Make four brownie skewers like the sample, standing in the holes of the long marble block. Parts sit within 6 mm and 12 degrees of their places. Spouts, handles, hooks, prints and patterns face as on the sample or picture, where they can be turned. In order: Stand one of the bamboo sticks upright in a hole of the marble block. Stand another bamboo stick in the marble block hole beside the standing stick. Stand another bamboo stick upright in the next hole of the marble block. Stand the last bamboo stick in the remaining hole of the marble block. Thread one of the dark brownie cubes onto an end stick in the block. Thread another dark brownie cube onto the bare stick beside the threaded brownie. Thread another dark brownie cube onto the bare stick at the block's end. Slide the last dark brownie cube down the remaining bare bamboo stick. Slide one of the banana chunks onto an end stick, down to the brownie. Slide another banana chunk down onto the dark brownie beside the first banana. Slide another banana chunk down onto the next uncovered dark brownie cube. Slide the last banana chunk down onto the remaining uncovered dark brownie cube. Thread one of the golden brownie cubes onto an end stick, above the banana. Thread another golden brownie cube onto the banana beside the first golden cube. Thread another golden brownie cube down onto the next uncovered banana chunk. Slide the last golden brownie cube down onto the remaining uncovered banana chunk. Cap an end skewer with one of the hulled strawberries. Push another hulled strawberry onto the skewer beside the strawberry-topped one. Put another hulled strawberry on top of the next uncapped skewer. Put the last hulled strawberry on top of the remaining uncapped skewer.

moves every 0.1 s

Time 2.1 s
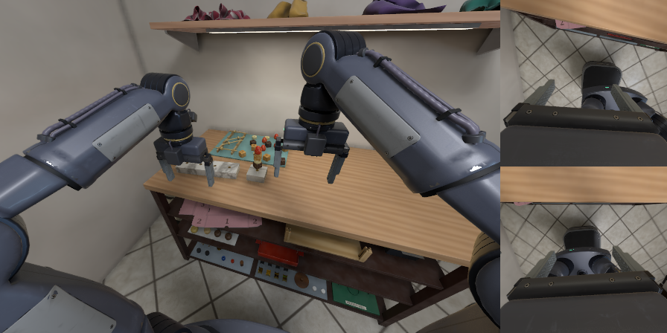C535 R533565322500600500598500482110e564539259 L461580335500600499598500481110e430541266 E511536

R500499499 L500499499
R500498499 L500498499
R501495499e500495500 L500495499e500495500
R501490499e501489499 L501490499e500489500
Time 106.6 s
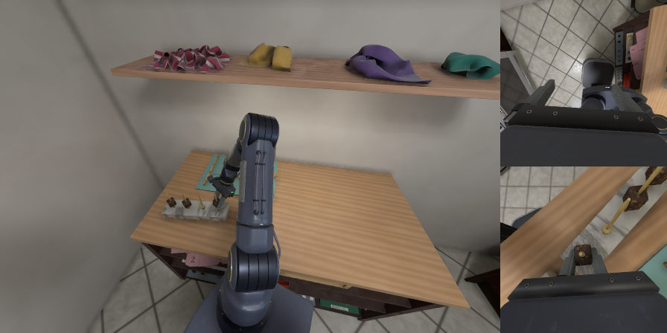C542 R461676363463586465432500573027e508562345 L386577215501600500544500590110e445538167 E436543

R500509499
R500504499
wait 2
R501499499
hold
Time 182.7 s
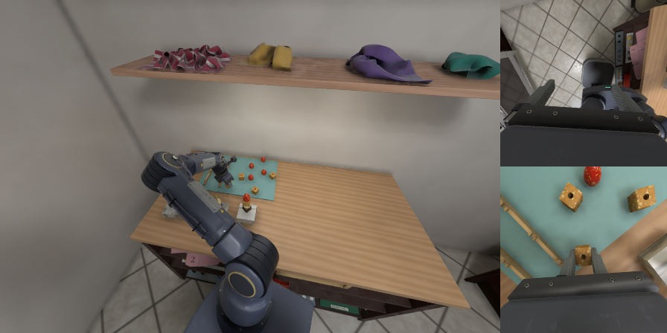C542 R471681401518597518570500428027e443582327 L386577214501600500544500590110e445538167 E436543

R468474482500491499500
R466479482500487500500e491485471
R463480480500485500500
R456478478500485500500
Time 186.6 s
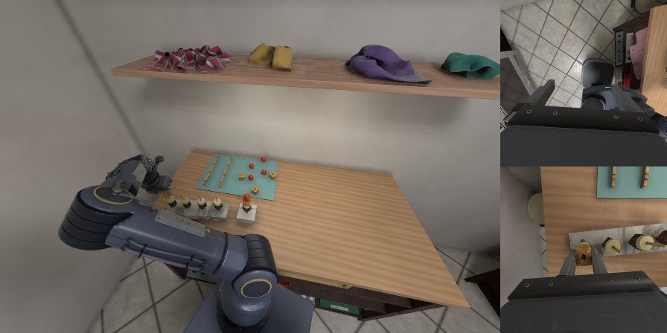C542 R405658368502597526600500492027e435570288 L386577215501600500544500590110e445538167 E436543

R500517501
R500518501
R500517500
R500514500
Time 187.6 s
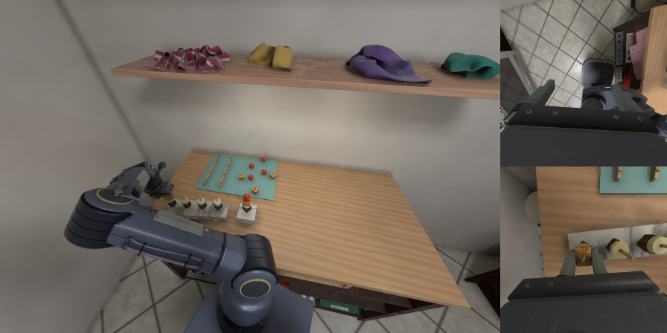C542 R404666368502597526600500492027e433574289 L386577215501600500544500590110e445538167 E436543

hold
hold
R501499500500500500516
hold
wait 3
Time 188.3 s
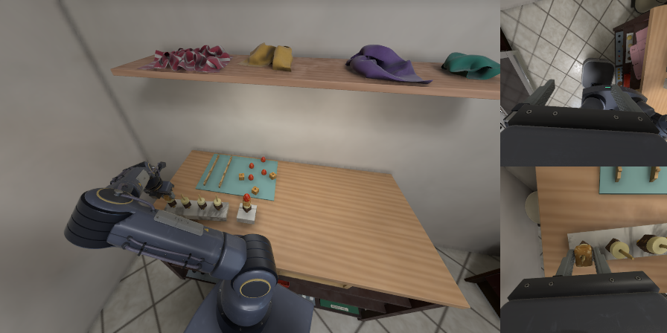C542 R404666368502597526600500492043e433574289 L386577215501600500544500590110e445538167 E436543

hold
R501497498
R501489492
R500480486
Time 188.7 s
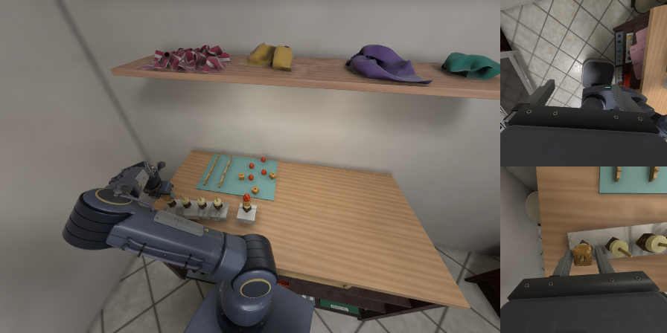C542 R404664367502597526600500492043e433573288 L386577214501600500544500590110e446538167 E436543

R500474483
R503470484500500500496
R510465486
R520468494
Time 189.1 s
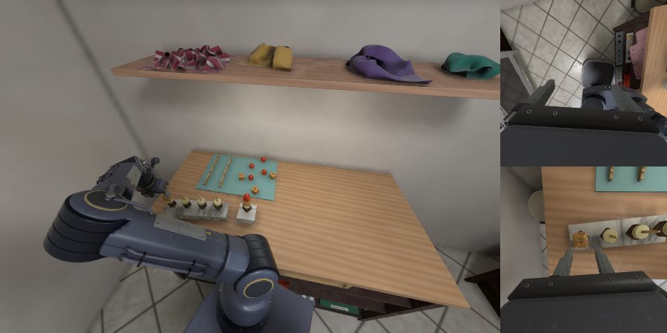C542 R406651360502597526600500492043e439565281 L386577215501600500544500590110e446538167 E436543

R533485512501499500500e513485504
R541502527501497500500e509490517
R542511533501497500500
R543513534501498500500
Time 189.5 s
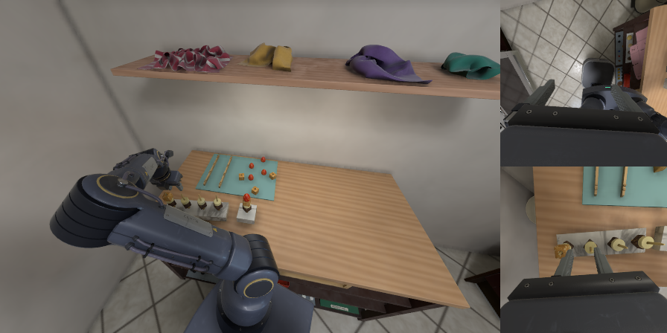C542 R421650369501596527600500495039e444559286 L386577215501600500544500590110e445538167 E436543

R543513533501498500500
R542512532502498500500
R542512533502498500500
R542512533501498500500
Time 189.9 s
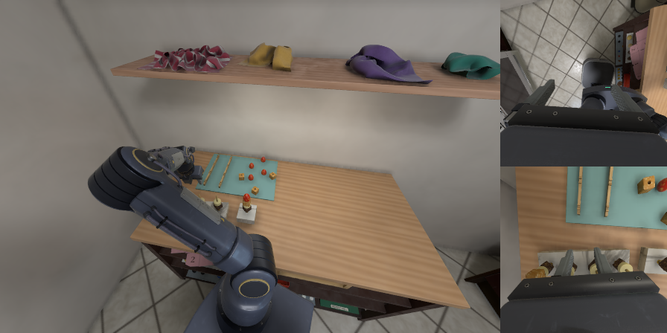C542 R439656383500596529600500498039e449557301 L386577215501600500544500590110e445538167 E436543

R542512532501498500500
R543512533502498500500e516504536
R542512533502498500500
R541512533502498500500
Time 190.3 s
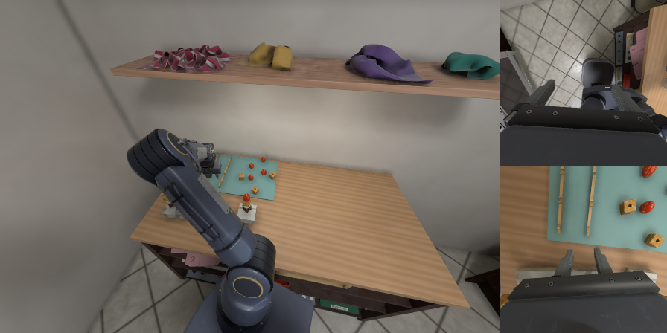C542 R456661397499595531600500501039e456558317 L386577214501600500544500590110e445538167 E436543

R542512532501498500500
R541512531501497500500
R541515531502497500500
R539519530502497500500
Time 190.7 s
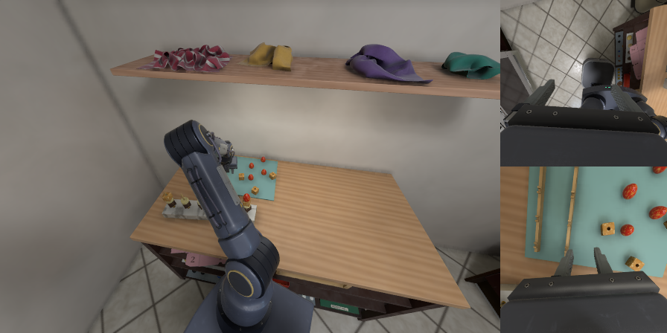C542 R474667411498595532600500505039e467562332 L386577214501600500544500590110e445538167 E436543

R536523528
R533525525501499500500
R525523519501499500500
R516516511e508515515
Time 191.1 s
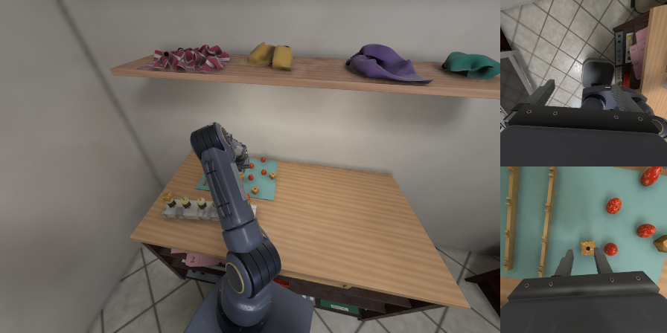C542 R487678422498594533600500508039e476570345 L386577214501600500544500590110e445538167 E436543

R507507504e502508507
R502501500501500500500e499502502
hold
hold
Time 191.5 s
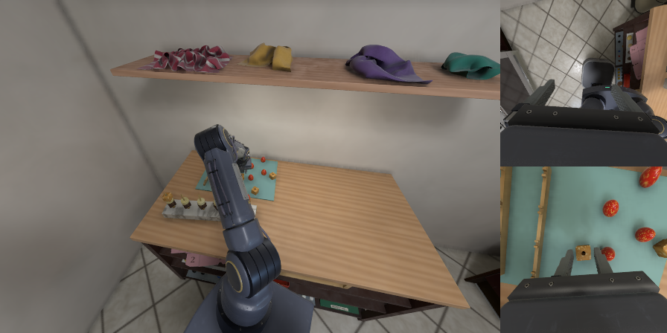C542 R489680424498594534600500508039e476573347 L386577215501600500544500590110e445538167 E436543

R500510499
R500520499
R500525498
R500521498
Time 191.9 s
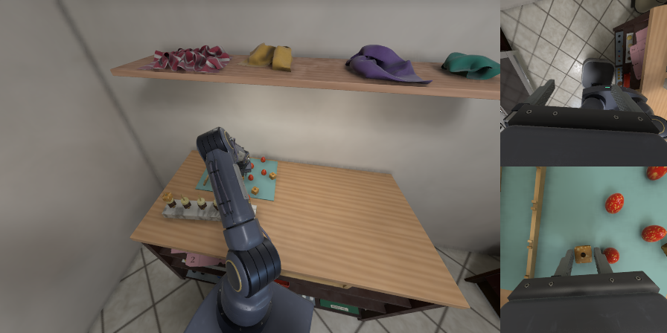C542 R489687424498594534600500508039e476577350 L386577214501600500544500590110e445538167 E436543

R501513498
hold
hold
R500498499500500500487
hold
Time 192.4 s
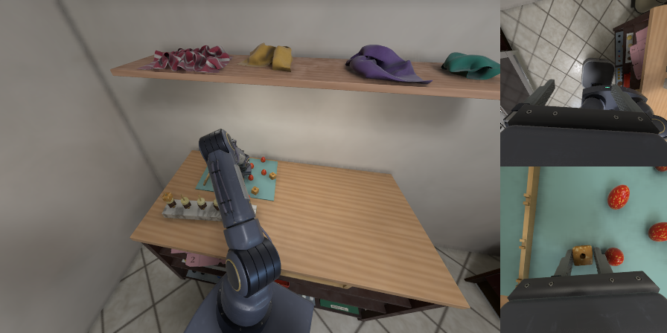C542 R489691423498594534600500508039e477579351 L386577214501600500544500590110e445538167 E436543

hold
hold
hold
hold
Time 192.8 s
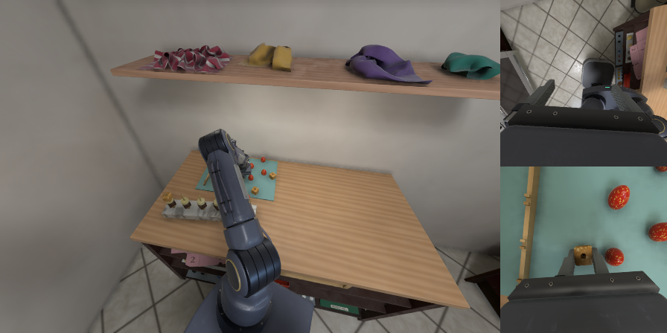C542 R489691423498594534600500508029e477579351 L386577214501600500544500590110e445538167 E436543

R500497499
R499486499
R497475497
R488468487
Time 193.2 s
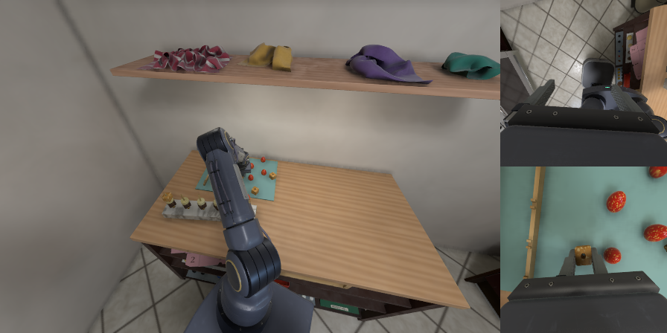C542 R488686423498594534600500508028e476575349 L386577214501600500544500590110e445538167 E436543

R477468478500501500500
R468472471500502500500
R465478469500503500500e473481466
R464480467500503500500e472484464
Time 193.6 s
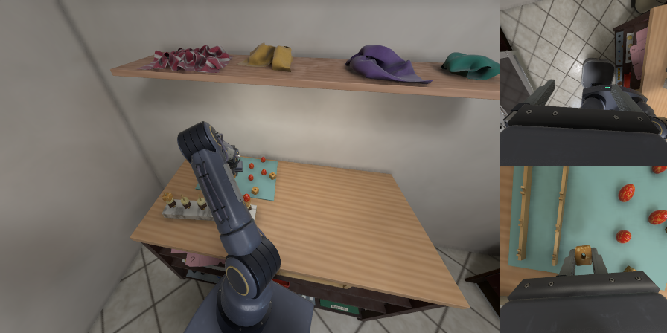C542 R476674412498594534600500505028e468565336 L386577215501600500544500590110e445538167 E436543

R465481468500503500500e474486464
R464480468500503500500e475487462
R463481467500503500500e475490460
R464481467500502500500e476493459
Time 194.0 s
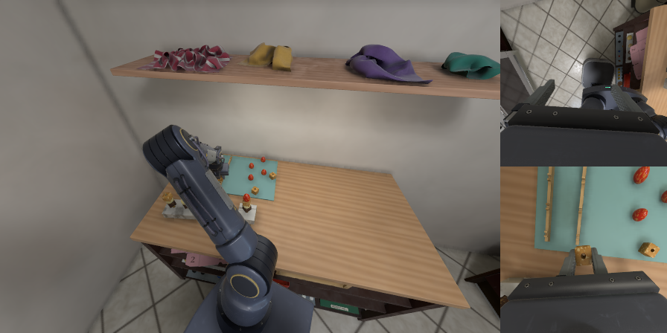C542 R460666398500594535600500500028e457559319 L386577215501600500544500590110e445538167 E436543

R465482468500502500500
R465481469500503500500
R465481469500503500500
R463481467500502500500
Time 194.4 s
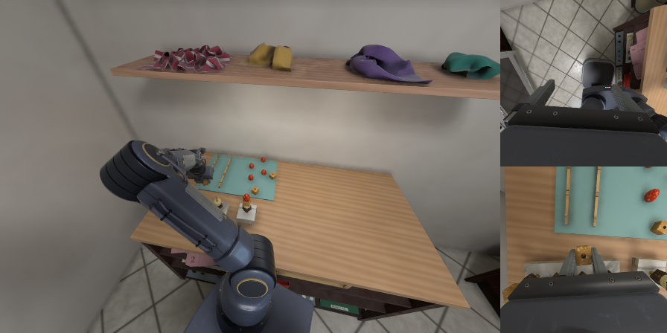C542 R445658385501594535600500497028e449557301 L386577215501600500544500590110e445538167 E436543

R464481467499502500500
R465482469499503500500
R466482470500503500500
R472485475e491507470
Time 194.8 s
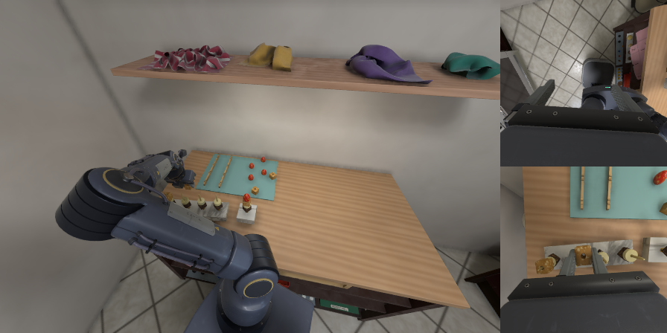C542 R429650372503594534600500493028e445558284 L386577215501600500544500590110e445538167 E436543

R480489482500501500500e494506479
R490495491e497504490
hold
hold
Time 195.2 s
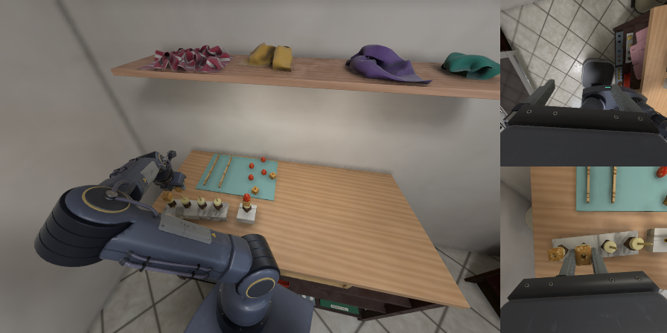C542 R424647367503594534600500492028e443560278 L386577215501600500544500590110e445538167 E436543

hold
R499508498
R497515496
R498515497
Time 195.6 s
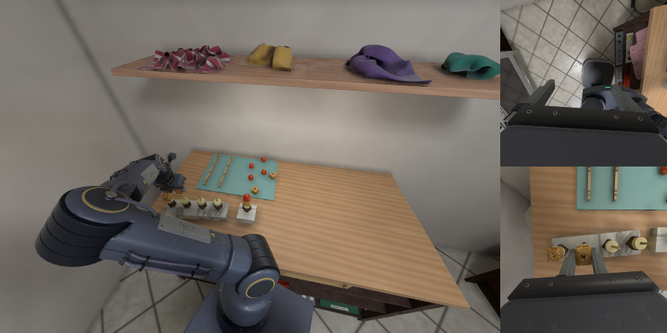C542 R423651366503594534600500492028e442561279 L386577215501600500544500590110e445538167 E436543

R500511499
R502509500
R502510500
R501514500
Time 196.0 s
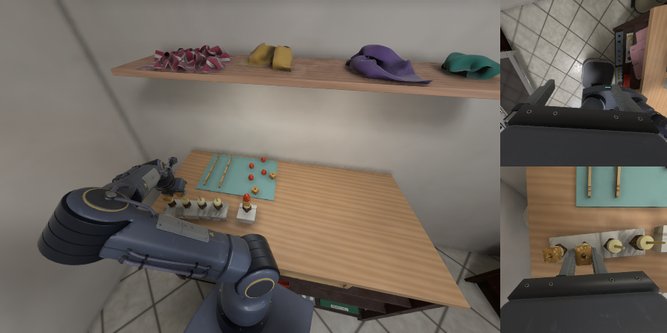C542 R423655366503594534600500492028e440563280 L386577215501600500544500590110e445538167 E436543

R502517501
R503520501
R504521502
R503518501
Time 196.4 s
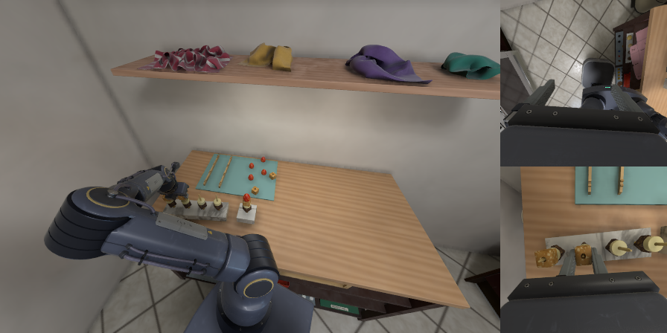C542 R423663367503594535600500492028e438565283 L386577215501600500544500590110e445538167 E436543

R503514501
R502508500
hold
hold
R501499500
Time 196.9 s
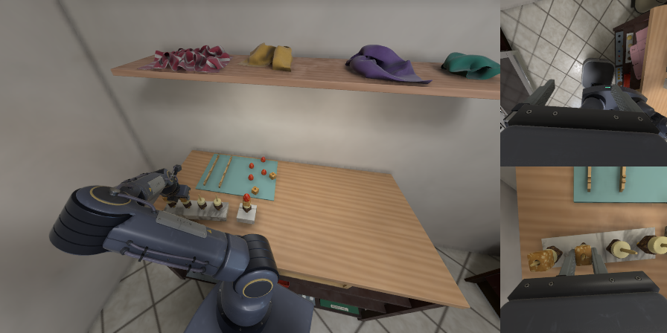C542 R424666367503594534600500492028e437566284 L386577215501600500544500590110e445538167 E436543

hold
hold
hold
R501500500500500500515
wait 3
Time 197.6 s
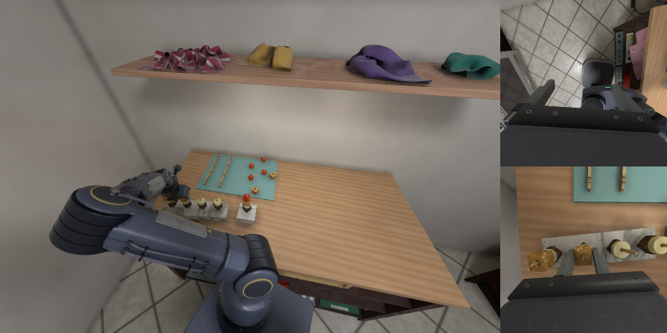C542 R424666367503594534600499492041e437567284 L386577215501600500544500590110e445538167 E436543

R501499500
hold
R501495498
R501487492
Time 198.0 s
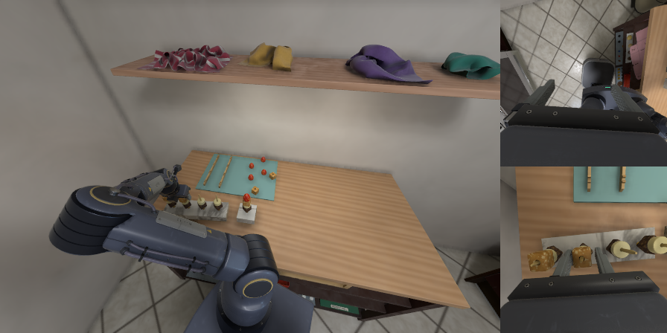C542 R424666366503594534600499492043e438566284 L386577215501600500544500590110e445538167 E436543

R500479486
R499473482
R504468483
R514464486
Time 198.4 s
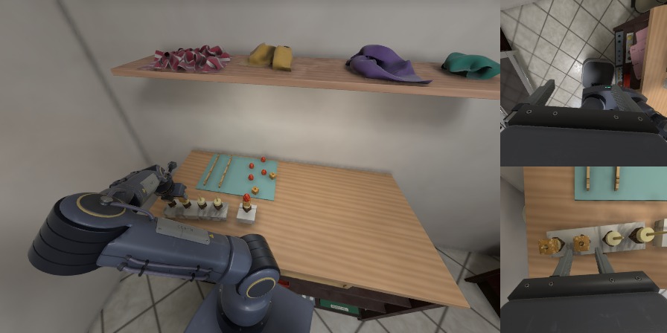C542 R424655360503594534600500492043e443560275 L386577215501600500544500590110e445538167 E436543

R525469494500499500500
R533485508500494500500
R538501520500491500500
R544509527500491500500e521482538
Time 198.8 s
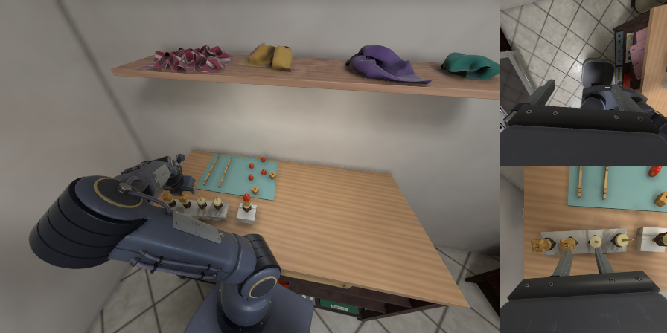C542 R436647362500594535600500499043e453551278 L386577215501600500544500590110e445538167 E436543

R547511529500492500500e523485543
R548510529500492500500
R548510529500492500500
R549510530500492500500
